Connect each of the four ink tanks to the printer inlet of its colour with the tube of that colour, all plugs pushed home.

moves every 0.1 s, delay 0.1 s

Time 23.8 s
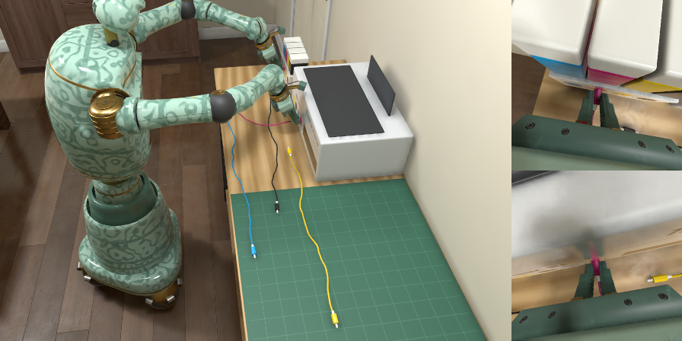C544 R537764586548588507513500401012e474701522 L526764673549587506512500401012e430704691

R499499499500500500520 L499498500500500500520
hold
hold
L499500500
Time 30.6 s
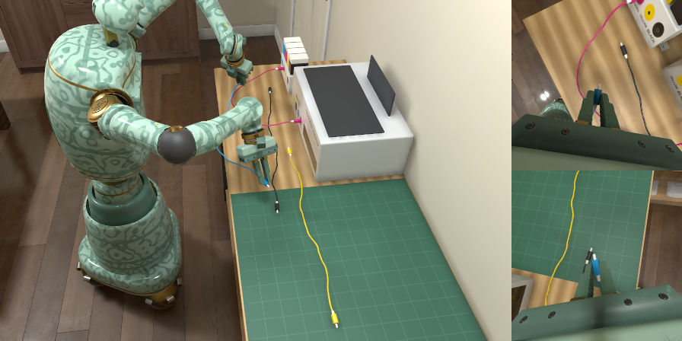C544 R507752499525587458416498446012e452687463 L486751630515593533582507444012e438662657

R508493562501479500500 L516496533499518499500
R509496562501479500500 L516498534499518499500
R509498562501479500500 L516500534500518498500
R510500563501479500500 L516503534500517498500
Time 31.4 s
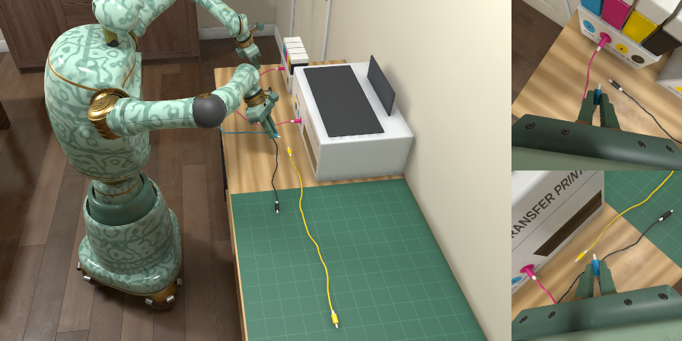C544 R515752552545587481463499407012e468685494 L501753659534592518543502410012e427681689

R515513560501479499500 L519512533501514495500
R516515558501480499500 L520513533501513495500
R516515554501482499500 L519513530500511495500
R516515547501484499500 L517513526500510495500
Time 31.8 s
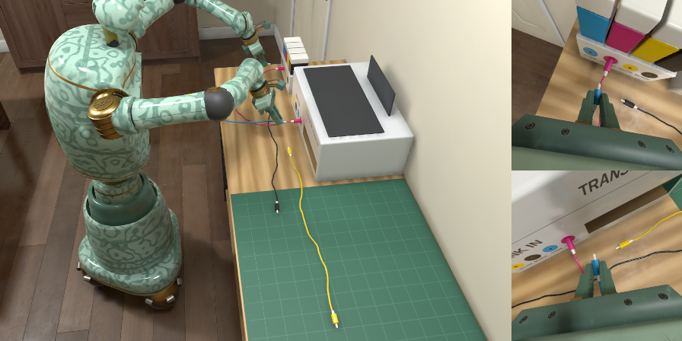C544 R521758578549587495492499400012e473692511 L510758673543590512524501403012e422690695

R515513538501486499500 L514511522500508495500
R513511531501489499500 L512508517500506496500
R509508521501492499500 L508505511500504498500
R506505512501495499500 L505503506500503498500
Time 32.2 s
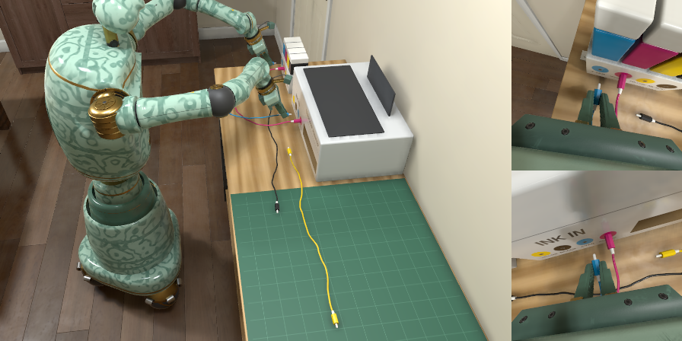C544 R527763594549587505510500401012e473699525 L516763682549587506514500401012e421697698

R503502505 L502502502
L501500501
hold
R501500498
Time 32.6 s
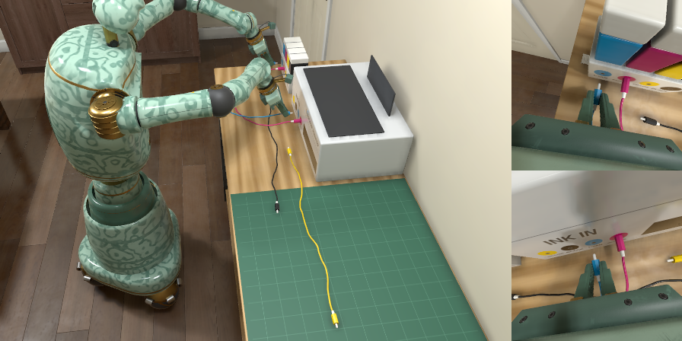C544 R528764597549587507513500401012e473701528 L517764684550586505512499401012e421698698

L499499499
hold
hold
R500499499
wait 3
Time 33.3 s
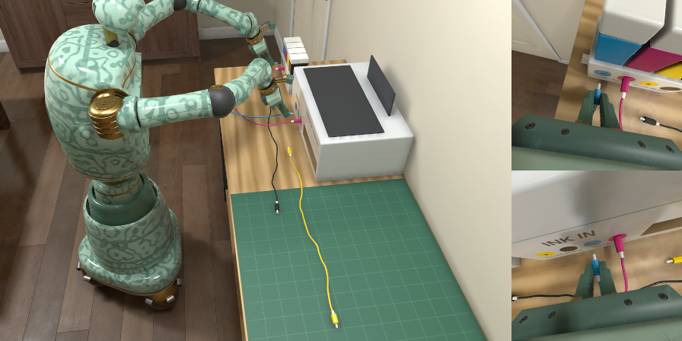C544 R528764596549587507513500401012e473701528 L517764684550586506512499401012e421698698

R505500499500500501500 L505499500500500502500
R510500500 L510498500
R512500501500500501500 L512499500500500502500
R511499501 L512499500
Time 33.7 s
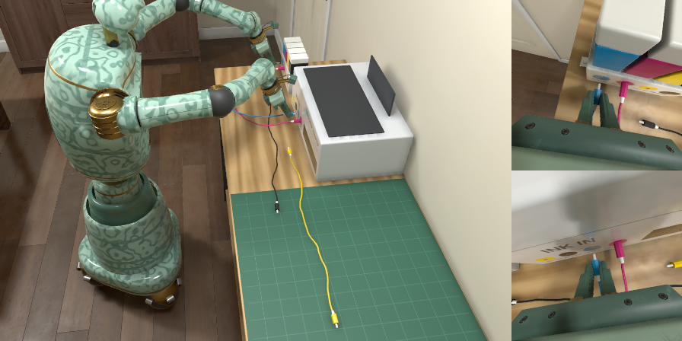C544 R531765596548587507513500401012e472701529 L520763684548587505512500401012e424698696

R511499501 L511499501500500499500
R511499501500500499500 L511499501
R514500501500500498500 L513499502501500498500
R517500502 L516499502
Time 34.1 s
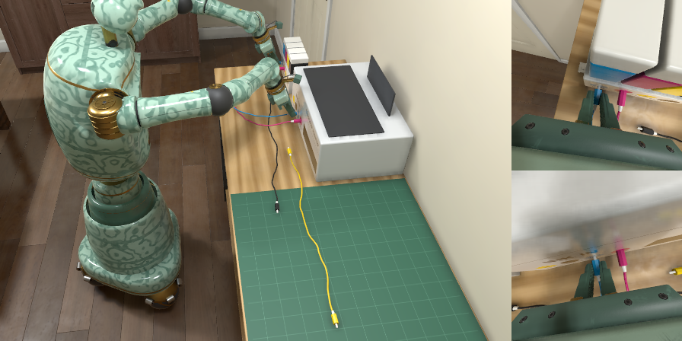C544 R534764597547588506513500401012e472703532 L524763684547588505512500401012e428699693

R518500502 L517499503
R519500502500499496500 L518499503500499496500
L516500502
R515501502
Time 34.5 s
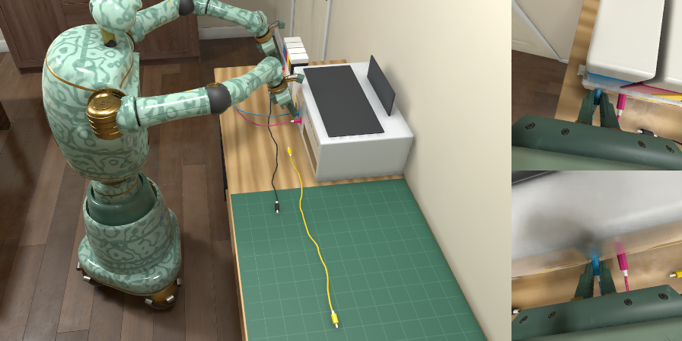C544 R536764597547588506513500401012e471704535 L525763684546588506512500401012e430700690

R515501502501500496500
L515499502
hold
R515501501 L515499502
R511500501 L511499502e500495500
R506500500501499497500 L506499501500500497500e496495503
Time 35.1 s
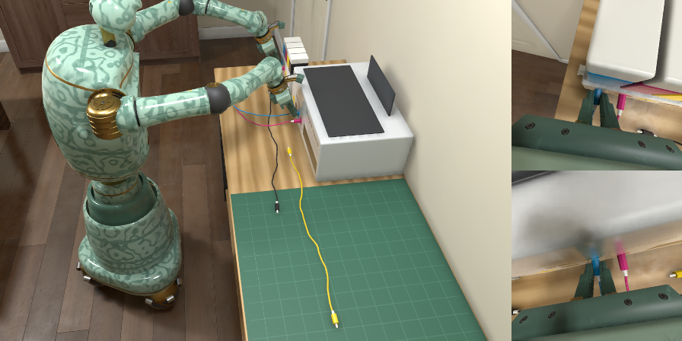C544 R536764597547588506513500401012e471704535 L525763684546588506512500401012e430700690

R502500500501499498500 L502499500500500498500e495497504
R500500499500500499500 L499499500
R499500499 L499499499
hold
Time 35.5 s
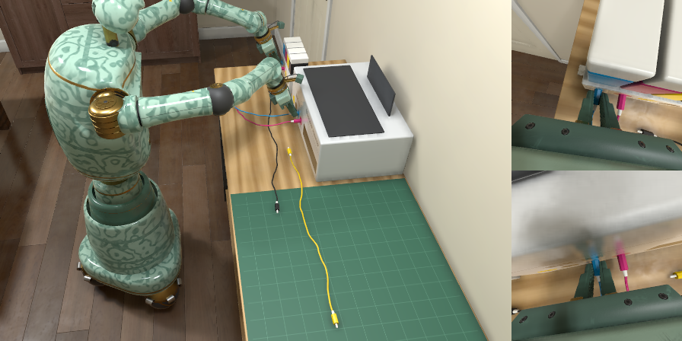C544 R536764597548588506513500401012e472703533 L525763684547588506512500401012e429699692

L499499499500500500500
hold
R499500499500500500520 L499499499500500500520
R499500499
